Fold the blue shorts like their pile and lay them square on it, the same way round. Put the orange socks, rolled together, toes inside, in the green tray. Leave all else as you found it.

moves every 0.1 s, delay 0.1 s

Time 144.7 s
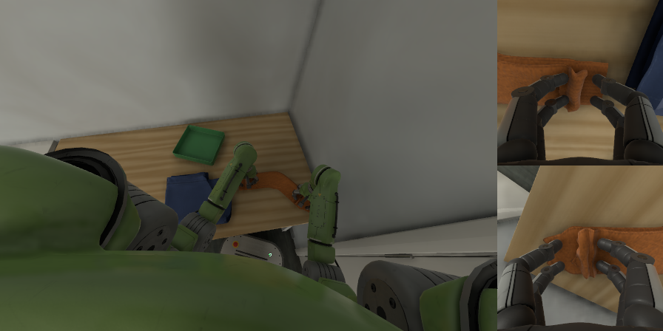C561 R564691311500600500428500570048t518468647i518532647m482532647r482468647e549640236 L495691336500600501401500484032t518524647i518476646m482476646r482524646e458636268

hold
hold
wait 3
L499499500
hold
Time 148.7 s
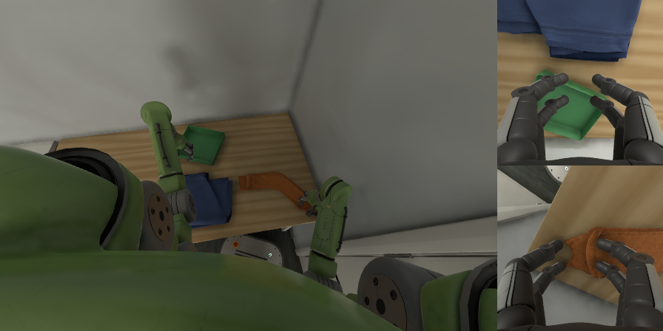C561 R570693305498600506428495570045t518469647i518531646m482530646r482470647e548642229 L424659352499600500401499484032t518524647i518476646m482476646r482524646e447617282

Rm500500501
L502499500
hold
hold
hold
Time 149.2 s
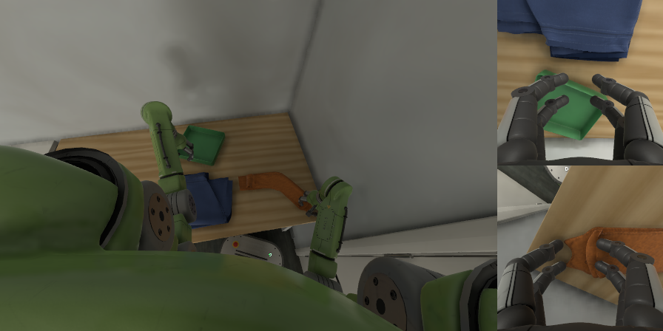C561 R570693305498600506428495569045t518469647i518531646m482530647r482470647e548642229 L424659352499600500401499484032t518524647i518476646m482476646r482524646e448617282

Rm500501500
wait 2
R500504498500500500500t500505500i500496501m500495500r500505500
R499504499501500501500
R499504500501500501500t500505500i500496500m500495500r500505500
R499504500t500505500i500495500m500495500r500505500
R498504500t500505500m500495500r500505500
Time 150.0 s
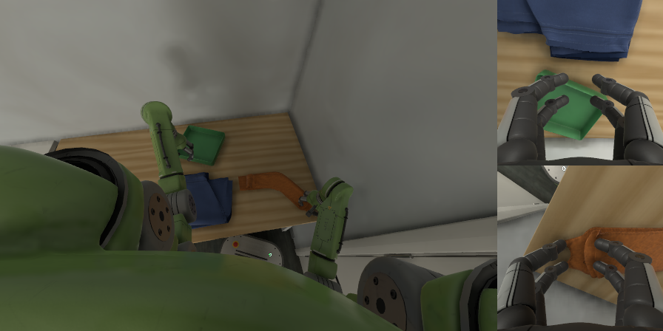C561 R570693305496600508428492569037t518475647i518527646m482527647r482475647e547642229 L424659352499600500401499484032t518524647i518476646m482476646r482524646e448617282

R498504500t500505500i500496501m500495500r500505500
R499504500t500505500i500497501m500495500r500505500
R498504500t500505500i500497501m500495500r500505500
R498504500t500505500i500497501m500495500r500505500
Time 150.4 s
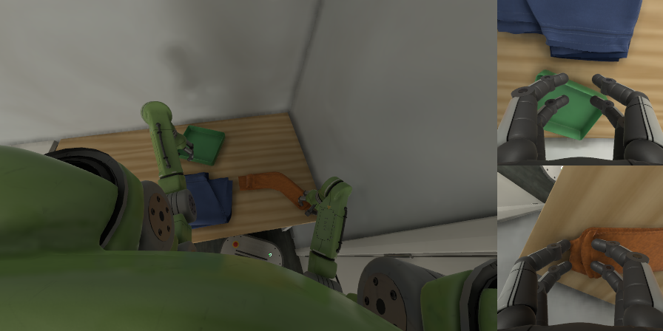C561 R569693306496600508428492569026t518481647i518523646m482522646r482480647e548642229 L424659352499600500401499484032t518524647i518476646m482476646r482524646e448617282

R498504500t500505500i500497501m500495500r500505500
R498504500t500505500i500497501m500496500r500505500
R499504500t500505500i500497501m500496500r500505500
R499504500t500505500i500498501m500496500r500505500
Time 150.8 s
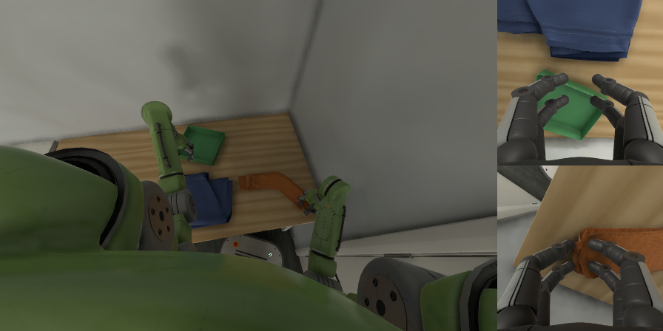C561 R568693307497600508428492569014t518487647i518518645m482517646r482486647e548642230 L424659352499600500401499484032t518524647i518476646m482476646r482524646e448617282

R498504500t500505500i500498501m500496500r500505500
R498504500t500505500i500498502m500496501r500506500
R498504500t500505500i500498502m500496501r500506500
R499504500t500506499i500498501m500496500r500507499
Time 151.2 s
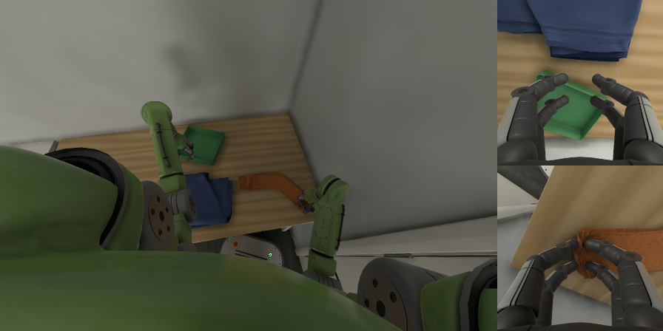C561 R567693308497600508428492569006t518493647i518514646m482513646r482491647e548642230 L424659352499600500401499484032t518524647i518476646m482476646r482524646e448617282

Rt500506499i500497501m500495500r500507499
R500505499t500506499i500497501m500495500r500508499
R499505499t500503499i500501501
Rt500512494i500486495m500485493r500518491
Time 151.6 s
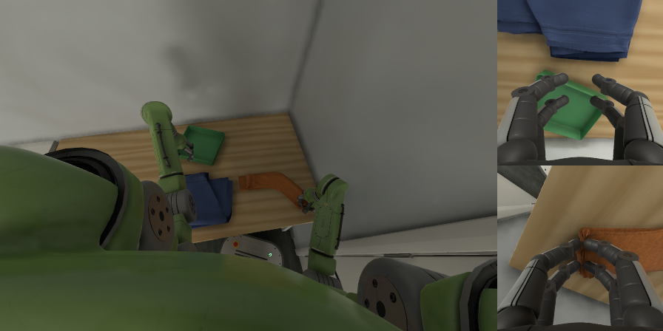C561 R567693309497600508428492569002t518495648i518513646m482511647r482494649e548642231 L424659352499600500401499484032t518524647i518476646m482476646r482524646e448617282

Rt500522487i500472485m500470483r500532480
Rt500529481i500462476m500461473r500540469
hold
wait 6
R500501500498500499500
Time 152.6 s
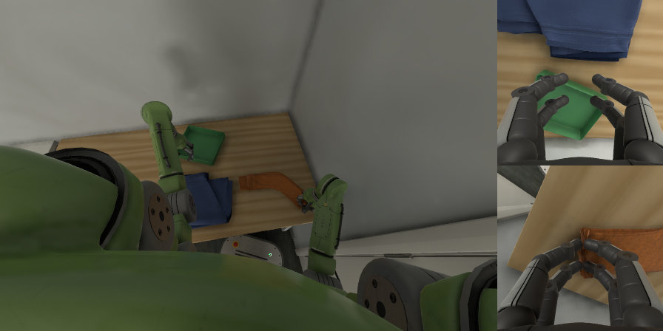C561 R567693309497600508428492569000t518497647i518513646m482510647r482496647e548642230 L424659352499600500401499484032t518524647i518476646m482476646r482524646e448617282

R498498502496499499500
R496496503495499499500
R495494504494500498500
R494492506494500496500
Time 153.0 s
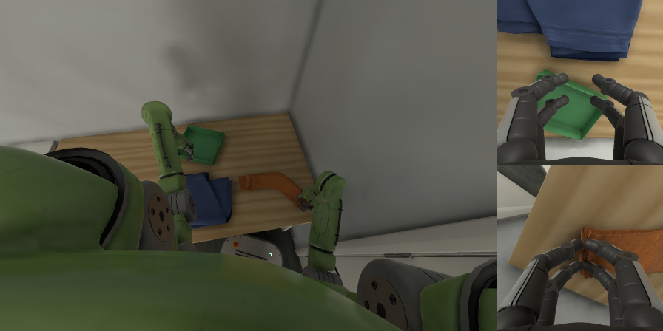C561 R565692309498600502428497569000t518497647i518512646m482510647r482496647e549642235 L424659352499600500401499484032t518524647i518476646m482476646r482524646e447617281

R493491506495500495500
R493492505496500495500
R495493504497500496500
R497496502498500498500 L501499499
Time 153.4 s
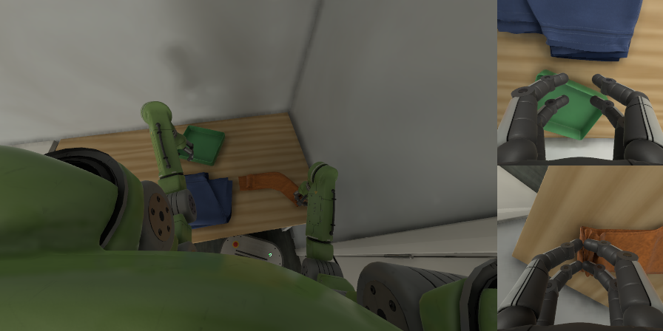C561 R563689312505600495428507569000t518497647i518512646m482510647r482497647e550641240 L424659352499600500401499484032t518524647i518476646m482476646r482524646e447617281

hold
hold
hold
hold
hold
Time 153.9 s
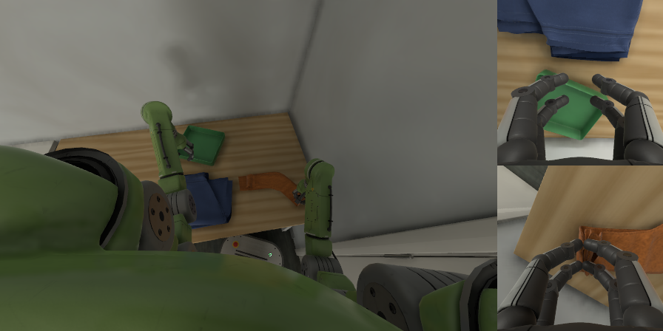C561 R562688312506600494428509569000t518497647i518512646m482510647r482497647e550641241 L424659352499600500401499484032t518524647i518476646m482476646r482524646e447617281

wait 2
R500498500498500498500
R499496500495500496500
R498495501494500494500
R498494502493500492500
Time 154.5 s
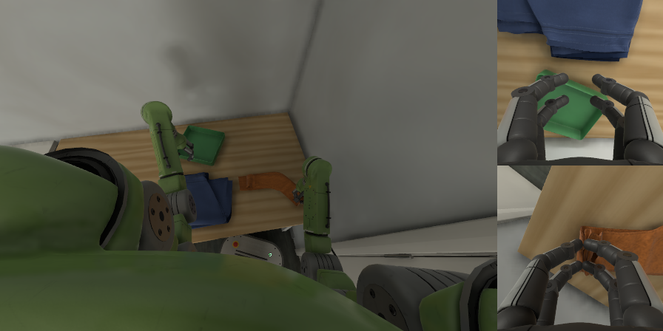C561 R562687312512599488429516568000t518497647i518512646m482510647r482497647e550639244 L424659352499600500401499484032t518524647i518476646m482476646r482524646e447617281

R498494502492500491500
R497494502491500491500r500538471
R496495503490500490500
R496495504490500489500
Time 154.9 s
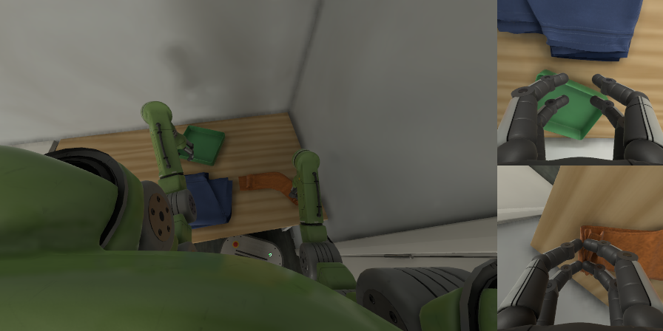C561 R561684313525594475432535565000t518497647i518512646m482510647r482497647e549635252 L424659352499600500401499484032t518524647i518476646m482476646r482524646e447617281

R496496504490500489500
R495497504490500490500
R494497504490500490500
R494498505490500490500
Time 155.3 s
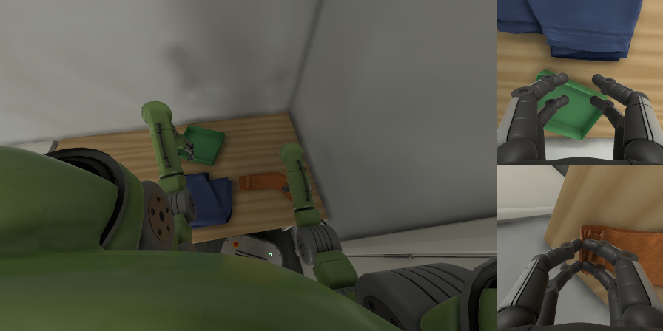C561 R559683315539584462440555558000t518497647i518512645m482510647r482497647e546625263 L424659352499600500401499484032t518524647i518476646m482476646r482524646e447617281

R493499506490500490500
R493500506490500490500
R491502507490500490500
R489505509491500491500e484484538
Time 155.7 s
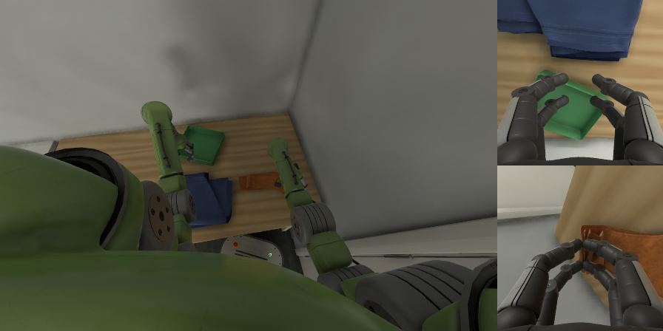C561 R556683318551570450449571548000t518497647i518512645m482510647r482497647e540617277 L424659352499600500401499484032t518524647i518476646m482476646r482524646e447617281

R489506510492500492500
R490507509493500493500
R492507507496500495500
R493507506498500497500
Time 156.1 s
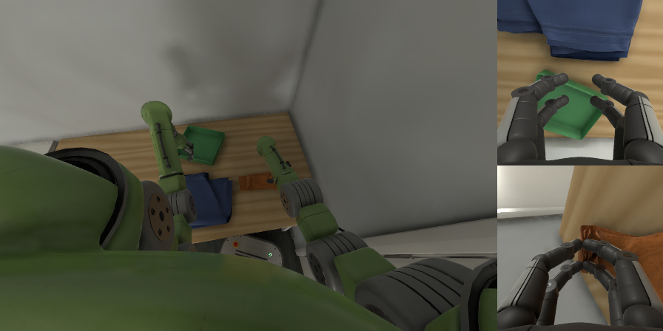C561 R552685322558558443458581540000t518497647i518512645m482511647r482497647e534613291 L425658351499600500401499484032t518524647i518476646m482476646r482524646e448617280

R495507504
R496505503500500500500
R498503501
hold
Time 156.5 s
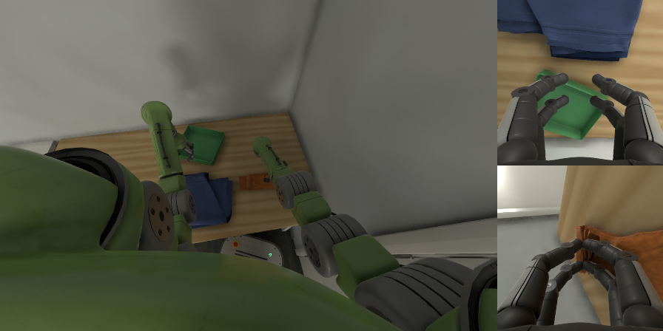C561 R550687324559557442459582539000t518497647i518512645m482511647r482497647e532614295 L425658351499600500401499484032t518524647i518476646m482476646r482524646e448617281

R501500498500500500500
R501499498
hold
Rm500462474r500537472
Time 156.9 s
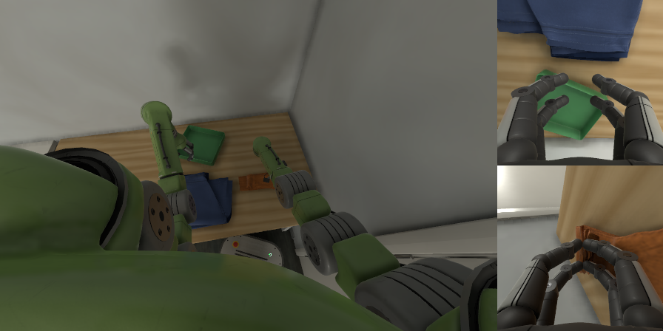C561 R550687324559556442459583539000t518497647i518512645m482511647r482497647e532614295 L424658352499600500401499484032t518524647i518476646m482476646r482524646e448617281

Rt500517488i500474486m500472483r500525482
R501499498t500496497i500495497m500495495r500499496
Rt500480499i500512501m500512499r500480500
R501498498t500478500i500516502m500516500r500478500
Rt500482501i500517503m500517502r500478502
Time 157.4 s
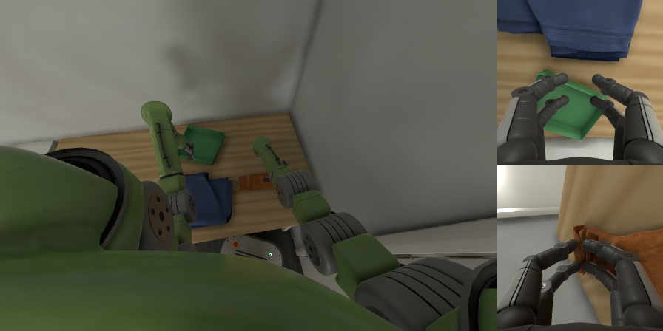C561 R550687324559556442459583539022t518480646i518518645m482518645r482483646e532614295 L424658352499600500401499484032t518524647i518476646m482476646r482524646e448617281

R501497498t500494501i500507501m500508501r500490501
R501497499501499500500r500498500
R500496499r500501500
R500496499501500501500t500501500m500499500
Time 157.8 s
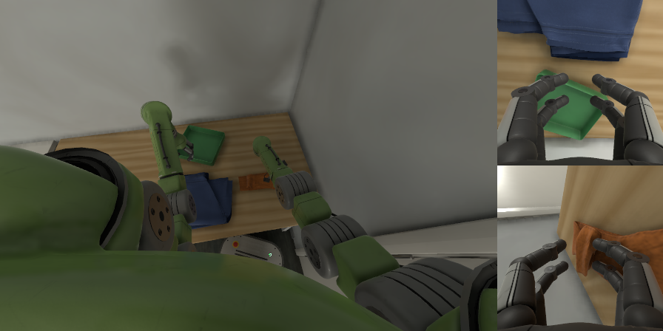C561 R550686324560557443459582539035t518474647i518525647m482526646r482474646e532614294 L424658352499600500401499484032t518524647i518476646m482476646r482524646e448617281

R500495499
R500495499501500501500
R500494499502500502500
R501494499505500506500
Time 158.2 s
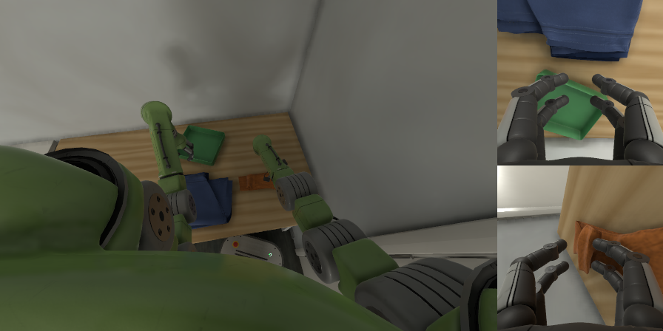C561 R550684324558559444457581541035t518475647i518525647m482525646r482474646e533613292 L424658351499600500401499484032t518524647i518476646m482476646r482524646e448617281

R502493498508500509500
R502493497510500510500e512503474 Le500501501
R501494497510500510500
R501495498511500511500
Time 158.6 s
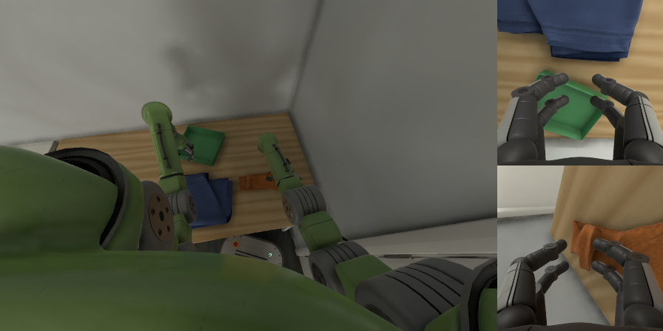C561 R550683324549574453447567551035t518475647i518525647m482525646r482474646e538616282 L424660352500600500401499484032t518524647i518476646m482476646r482524646e447618281

R503497497511500512500
R504498496511500512500
R505499495512500512500
R506499494512500512500
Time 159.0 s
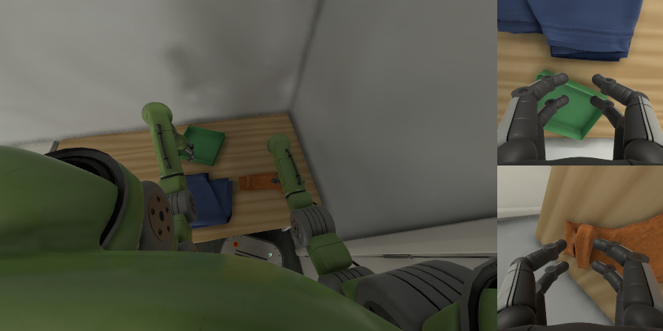C561 R551683324534588468436547561035t518475647i518525647m482525646r482474646e543622268 L424660352500600500401499484032t518524647i518476646m482476646r482524646e447618281

R507499493512501513500
R507498493512501513500
R507499493512500513500
R507500493512500512500
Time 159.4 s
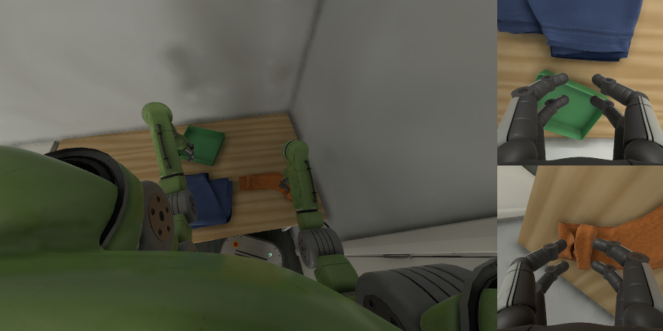C561 R553683322516598484430522568035t518475647i518525647m482525646r482474646e548629255 L424660352499600500401499484032t518524647i518476646m482476646r482524646e447618281

R506500494512500511500
R506501494511500511500
R506502494511500512500
R505502494510500511500
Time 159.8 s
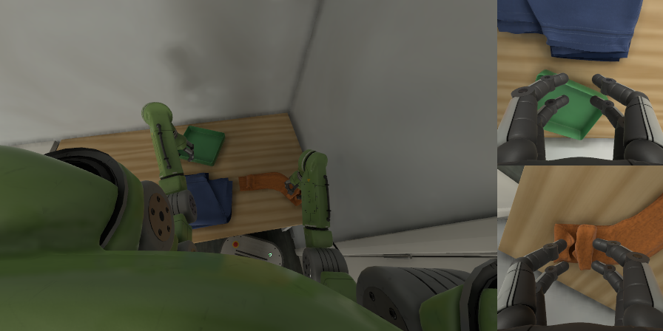C561 R555683320498600501428498569035t518475647i518525647m482525646r482475646e550634243 L424660352499600500401499484032t518524647i518476646m482476646r482524646e447618281

R504502494509500509500
R504503495508500507500
R503502496506500506500
R502501498504500504500
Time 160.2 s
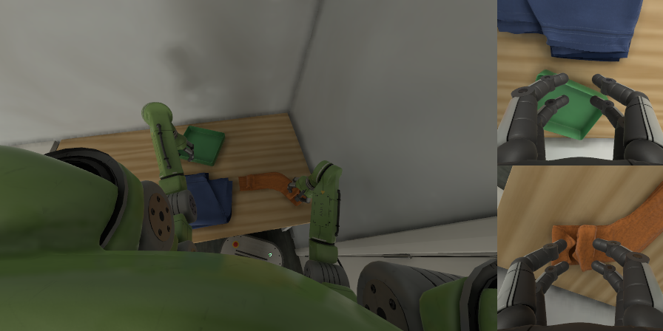C561 R556684319487598513429482568035t518475647i518525647m482525646r482474646e550636236 L424660352499600500401499484032t518524647i518476646m482476646r482524646e447618281

hold
hold
hold
R502500497499500499500e500507501
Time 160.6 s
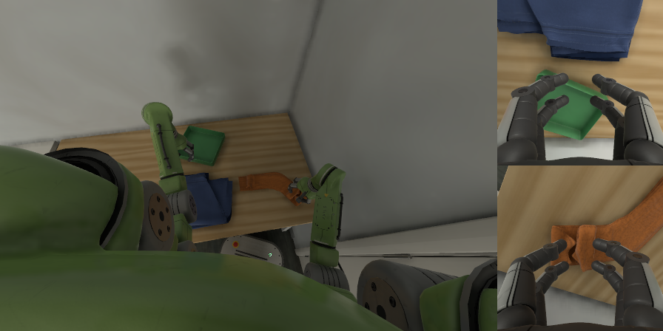C561 R556685319485598514429480568035t518475647i518525647m482525646r482474646e549636235 L424660352499600500401499484032t518524647i518476646m482476646r482524646e447618281

R505501494498500498500e500507501
R506503493498500498500e500503500
R507505493497500497500e500499499
R507507492496501497500e500499499
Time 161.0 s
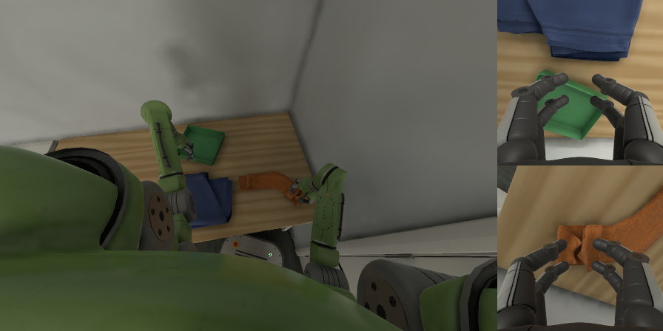C561 R558685316489599511429484568035t518475647i518525647m482525646r482474646e549636235 L424658352499600500401499484032t518524647i518476646m482476646r482524646e447617281

R506508493497500497500
R505510494497500496500
R505511495497500496500
R503511496497500497500
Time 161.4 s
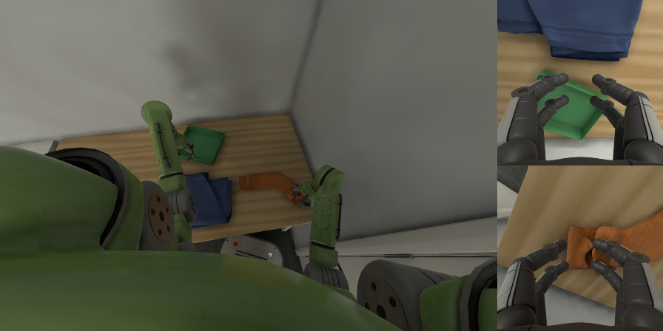C561 R561689314494600506428491569035t518475647i518525647m482525646r482474646e549636235 L424658352499600500401499484032t518524647i518476646m482476646r482524646e447617282

R502511497
R501510498499500499500
R501508499
hold
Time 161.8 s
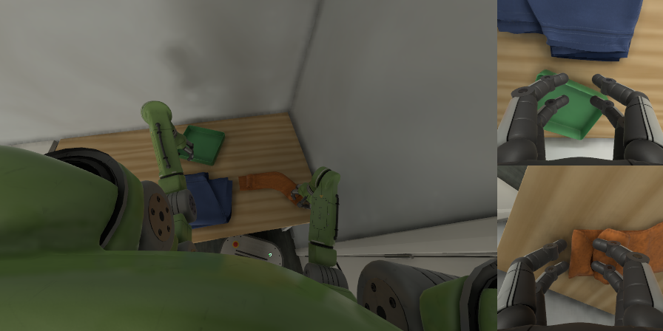C561 R562693313495600504428494569035t518475647i518525646m482524646r482474646e550637235 L424658352499600500401499484032t518524647i518476646m482476646r482524646e447617282

R500502498m500501501
hold
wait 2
Rm500502501
R500502499t500505500i500495500m500496501r500505500
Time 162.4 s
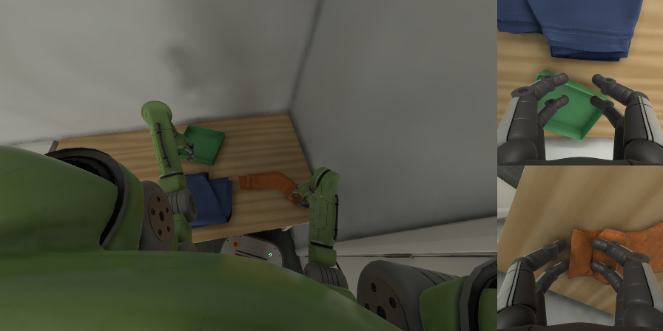C561 R562693313495600505428494569035t518475647i518525646m482524646r482474646e550637235 L424658352499600500401499484032t518524647i518476646m482476646r482524646e447617282

R499502500
R498502500t500505500
R498502500t500505500i500495500m500495500r500505500
R499502500t500505500m500495500
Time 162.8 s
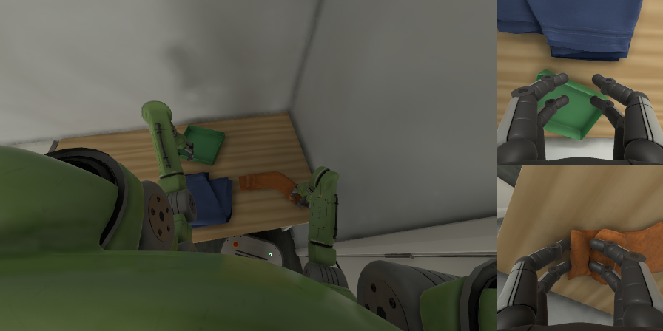C561 R561693314496600505428494569023t518481647i518520646m482520646r482480646e550637236 L425658352499600500401499484032t518524647i518476646m482476646r482524646e447617282

R499502500t500505500i500496500r500505500
R498502500t500505500i500495500m500496501r500505500
R498502500t500505500m500496501r500505500
R498502500t500505500i500496500r500505500
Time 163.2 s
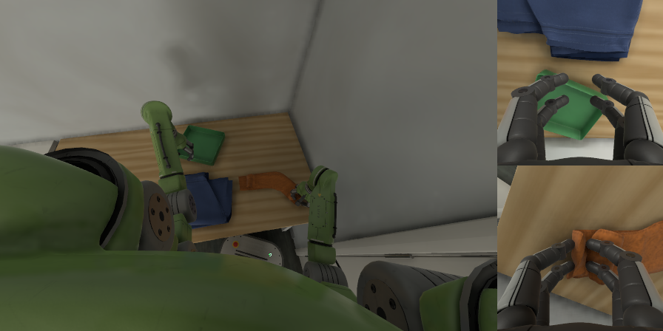C561 R560693315496600505428494569012t518487647i518515646m482515646r482485647e550637236 L425658352499600500401499484032t518524647i518476646m482476646r482524646e447617282

R498502500t500505500i500495500m500496500r500505500
R498503500t500505500m500496500r500505500
R498503501t500506500i500495500m500496501r500505500
R498502500t500506500i500495500m500497501r500506500
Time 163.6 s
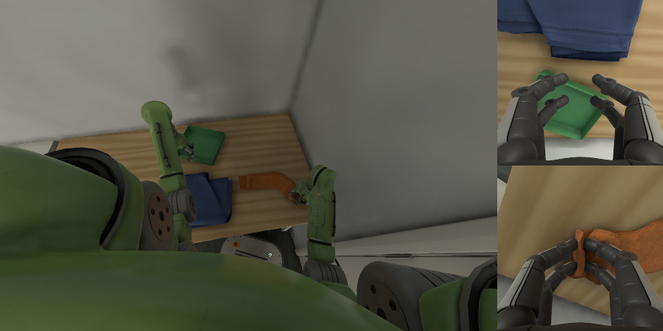C561 R559693316496600505428494569003t518492647i518512647m482510646r482489647e550637237 L425658352499600500401499484032t518524647i518476646m482476646r482524646e447617282

Rt500507499i500495500m500497501r500506499
R499503499t500502498i500494499m500496500r500507499
Rt500502498i500498499m500495500r500503499
Rt500510496i500489496m500493497r500511495
Rt500522490i500475487m500479488r500527485
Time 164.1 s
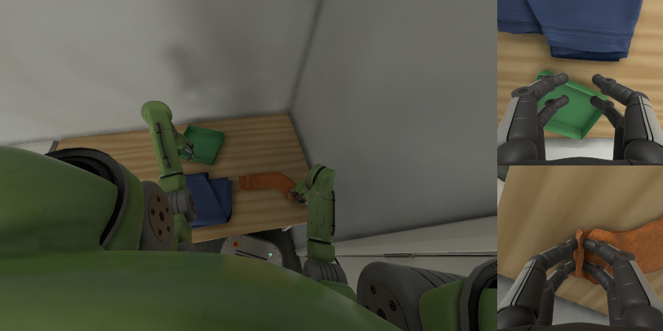C561 R559693316496600505428494569002t518493648i518511647m482508646r482490648e550637238 L424658352499600500401499484032t518524647i518476646m482476646r482524646e447617282

Rt500530482i500463476m500467477r500539474
Rt500531479i500460472m500463474r500541471
Rt500531480i500460473m500464475
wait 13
R499499499497500498500
R498495500495500495500
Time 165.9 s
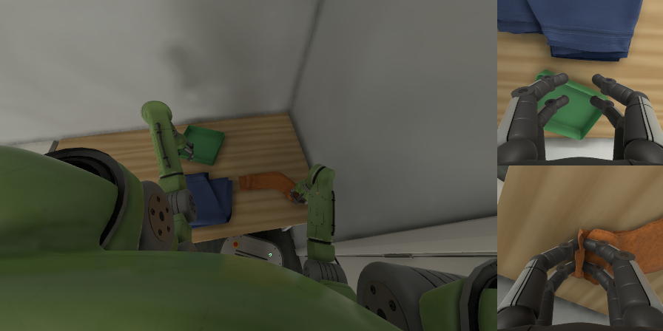C561 R559693316496600504428494569001t518494648i518511647m482508646r482491647e550637238 L424658352499600500401499484032t518524647i518476646m482476646r482524646e447617282

R497492502494500494500
R496489503493500493500
R495488503492500492500
R495489504491500491500
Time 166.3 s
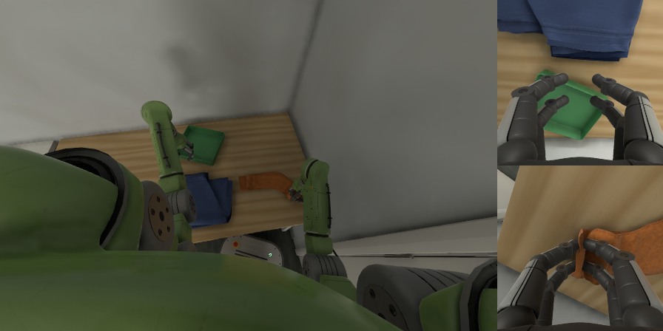C561 R557689317506600494428508569001t518494648i518511647m482508646r482490647e550635245 L424658352499600500401499484032t518524647i518476646m482476646r482524646e447617281

R495490505490500490500
R495491505490500490500
R494491505490500490500
R494492505490500490500
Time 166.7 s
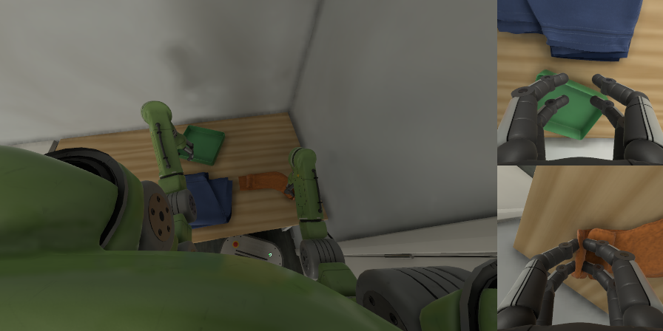C561 R556686319520596480431528567001t518494648i518511647m482507645r482490647e548630256 L424658352499600500401499484032t518524647i518476646m482476646r482524646e447617281

R493493506490500490500
R493494507490500490500
R492494507490500490500
R491495507490500490500m500465476
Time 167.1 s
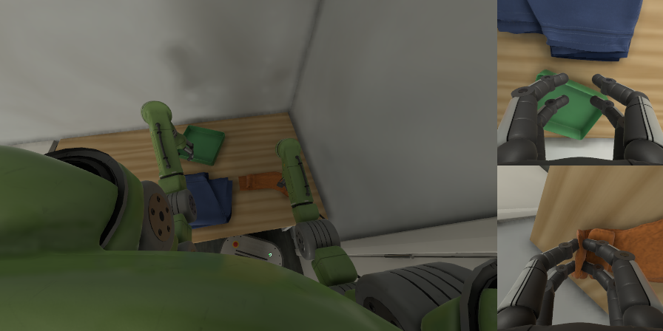C561 R553682321534588466437548561000t518494648i518510647m482507645r482490647e544622268 L424658352499600500401499484032t518524647i518476646m482476646r482524646e447617281

R491497508490500490500
R491499509491500490500
R489501510491500490500e483480537
R489504510492500491500e482482538
